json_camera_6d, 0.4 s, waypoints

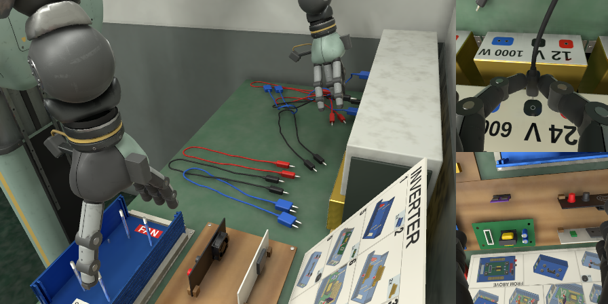R -133 105 484, 7 82 57, 42 -54 73, 126, tips 0 -75 145, 23 74 147, 0 74 147, -23 74 147. L 276 -148 902, 34 88 34, 49 -47 73, 8, tips 0 14 144, 23 -77 145, 0 -12 146, -23 -82 143. Base. Camera 567, -7 -82 -57
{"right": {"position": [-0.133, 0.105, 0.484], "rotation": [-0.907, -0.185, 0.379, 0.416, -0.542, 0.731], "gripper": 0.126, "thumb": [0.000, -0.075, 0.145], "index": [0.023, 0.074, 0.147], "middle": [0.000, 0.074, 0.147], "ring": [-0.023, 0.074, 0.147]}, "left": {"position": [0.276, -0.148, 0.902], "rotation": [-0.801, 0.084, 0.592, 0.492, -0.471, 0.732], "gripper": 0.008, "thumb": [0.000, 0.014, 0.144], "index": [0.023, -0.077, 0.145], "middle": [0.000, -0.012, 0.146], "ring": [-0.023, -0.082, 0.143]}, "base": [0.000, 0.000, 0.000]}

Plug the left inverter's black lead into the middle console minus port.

{"right": {"position": [-0.133, 0.105, 0.484], "rotation": [-0.907, -0.185, 0.379, 0.416, -0.542, 0.730], "gripper": 0.126, "thumb": [0.000, -0.075, 0.145], "index": [0.023, 0.074, 0.147], "middle": [0.000, 0.074, 0.147], "ring": [-0.023, 0.074, 0.147]}, "left": {"position": [0.289, -0.146, 0.897], "rotation": [-0.809, 0.092, 0.580, 0.477, -0.474, 0.740], "gripper": 0.000, "thumb": [0.000, -0.001, 0.138], "index": [0.023, -0.077, 0.145], "middle": [0.000, 0.012, 0.134], "ring": [-0.023, -0.079, 0.144]}, "base": [0.000, 0.000, 0.000]}
